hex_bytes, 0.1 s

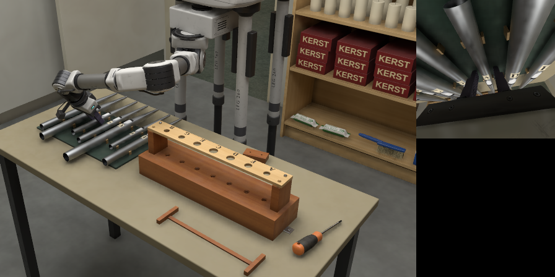R -397 906 1652, 33 85 41, -79 0 62, 34. Base. Camera 933, 1 51 86, 100 -1 0

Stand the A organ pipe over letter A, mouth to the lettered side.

800800800800800800DCD800800800
